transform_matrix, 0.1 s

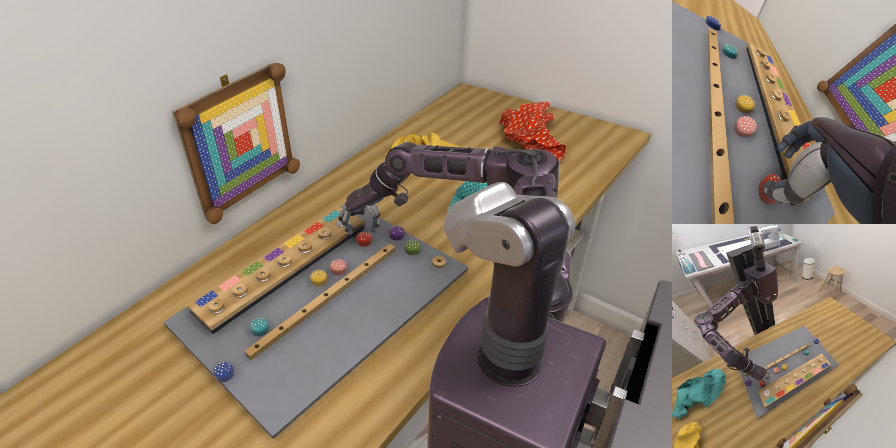R 507 -400 78, 1 -1 -100, 87 49 1, 39, tips 12 13 104, 20 65 105, 5 65 105, -9 35 53, -18 33 47. Base. Camera -37 399 881, 47 -62 -63, -83 -55 -9
matrix: -0.489 0.872 0.014 0.507 0.872 0.489 -0.006 -0.400 -0.012 0.009 -1.000 0.078; gripper: 0.039; thumb: 0.012 0.013 0.104; index: 0.020 0.065 0.105; middle: 0.005 0.065 0.105; ring: -0.009 0.035 0.053; little: -0.018 0.033 0.047
base: 0.000 0.000 0.000

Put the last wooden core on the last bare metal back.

matrix: -0.458 0.889 0.006 0.457 0.889 0.458 -0.001 -0.412 -0.004 0.004 -1.000 0.077; ring: -0.009 0.034 0.054; little: -0.017 0.033 0.048
